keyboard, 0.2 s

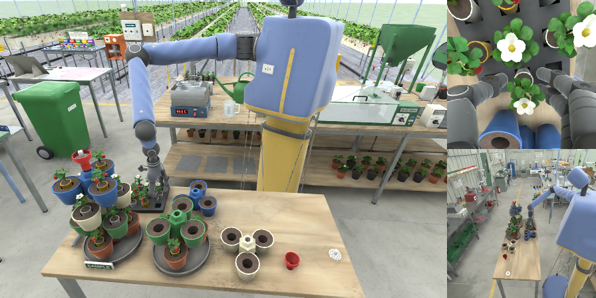R -322 838 887, 0 100 0, 25 0 97, 45, tips 0 -34 177, 15 34 178, -15 34 178. Base. Camera 895, 0 54 84, 100 -1 0

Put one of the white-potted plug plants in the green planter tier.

> x9 thumb 0 4 0 index 0 -5 0 middle 0 -5 0
